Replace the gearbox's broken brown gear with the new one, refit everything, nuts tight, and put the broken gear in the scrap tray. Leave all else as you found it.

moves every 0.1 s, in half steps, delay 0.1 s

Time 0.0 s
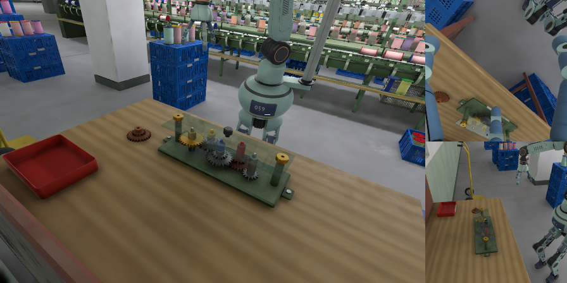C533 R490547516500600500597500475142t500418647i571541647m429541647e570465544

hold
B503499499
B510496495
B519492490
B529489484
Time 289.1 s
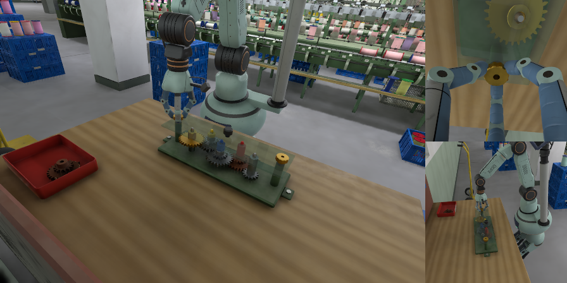C533 R479583411500600500413500451024t500481645i518510645m483511645e510466471

R499496498500558500500
R500496500500560500500
R500496500500560500500
R500496500500560500500
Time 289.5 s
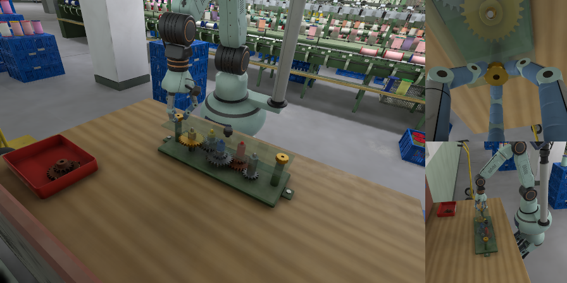C533 R479583411500600500400500493024t500480645i518510645m483510645e510466471

R500496500500560500500
R500496500500556500500
R500496500500544500500
R499496498498528501500i458482464m535472464
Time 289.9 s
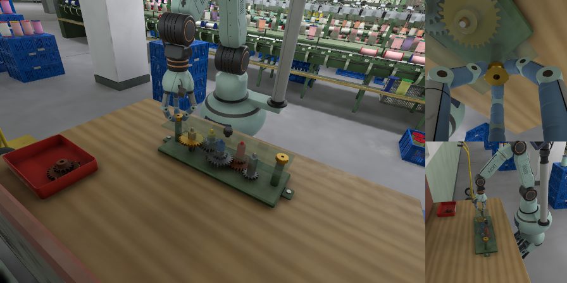C533 R479583411500600500406500535024t500481645i519508645m485513645e510466471

R500500500500486500500m534470465
Ri457484464
hold
hold
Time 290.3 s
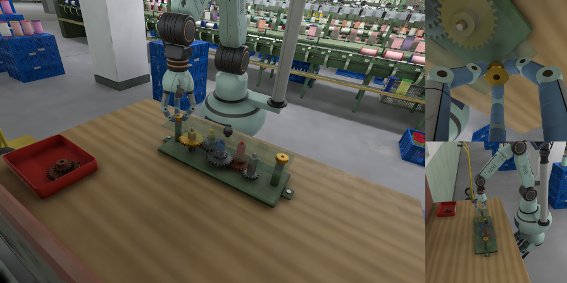C533 R479583411501600500405501532024t500481645i518509645m484512645e510466471

hold
R500500500500516500500
R500500500500530500500t501533478i458483465m535470465
R500500500500534503500
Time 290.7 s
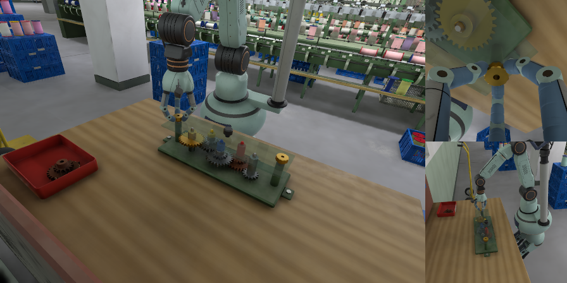C533 R479583411501600500409501542024t500481645i519508645m485512645e510466471

R500500500501530502500
R500500500500520500500
Rt501533478i456486465m533468465
hold
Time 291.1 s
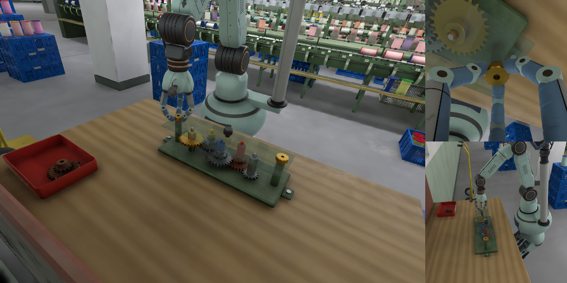C533 R479583411500600500416500554024t500481645i519508645m485512645e510466471

hold
Rt500518491i475490486m521481485
Rt500499500i500499500m501500500
R500502500t500498500i502501500m498501500
R500498500t500496500i503503500m496501500
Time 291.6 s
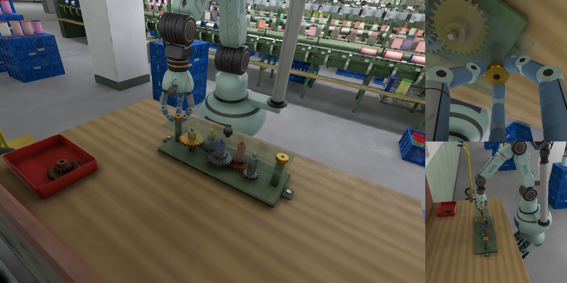C533 R479583411500600500416500554028t500478646i521507645m484514645e510466471

R500482500t500490500i508507500m489504500
R501462502t500477500i518514500m478509500
R505438509t500481501i515512501m482508501
R509420516t500489501i509508501m488505501
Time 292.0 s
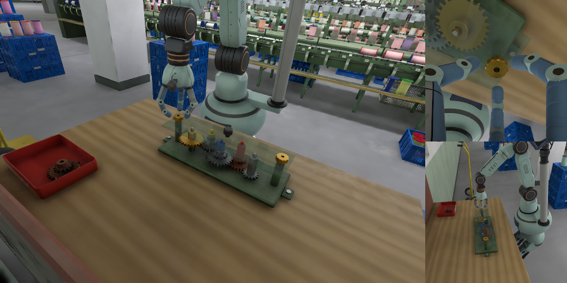C533 R480575412500600500416500555064t500459646i535519646m467521646e512465476

R518422530m496501501
R526436539
R526452541
R523468538
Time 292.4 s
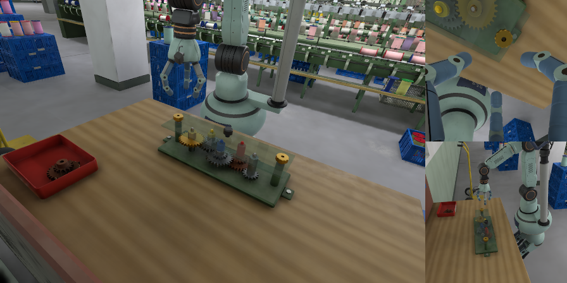C533 R484561419500600499416500554070t500457647i537522646m463522647e519462490

R518480527
R513488518
R505496509
hold
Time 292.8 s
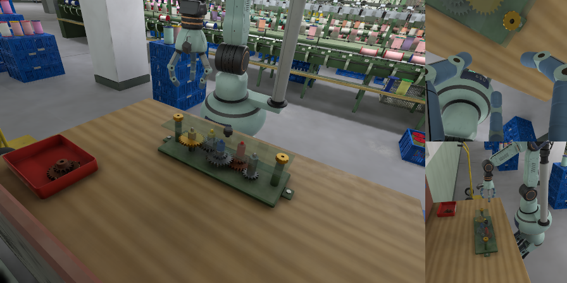C533 R487558424500600500416500554070t500457647i537522646m463522647e522462496

hold
hold
hold
hold
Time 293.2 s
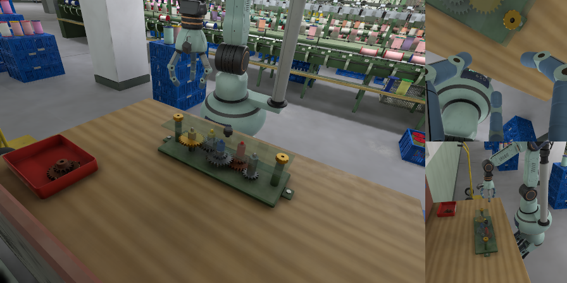C533 R487558424500600500416500554070t500457647i537522646m463522647e522462496

hold
hold
hold
hold
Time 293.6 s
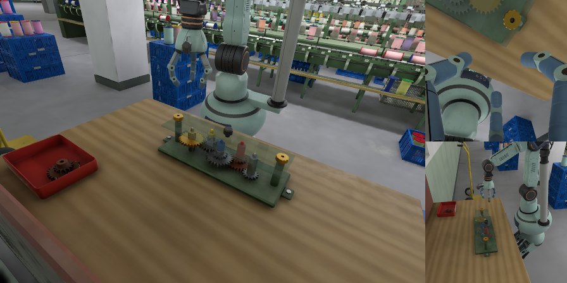C533 R487558424500600500416500554070t500457647i537522646m463522647e522462496

hold
hold
hold
hold
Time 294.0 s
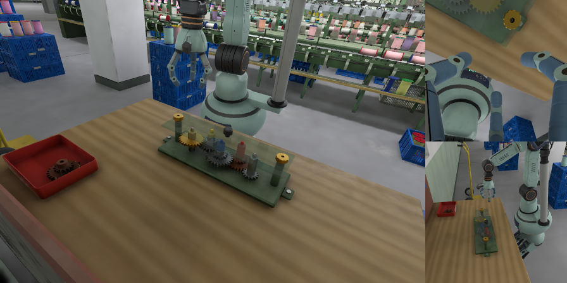C533 R487558424500600500416500554070t500457647i537522646m463522647e522462496

done
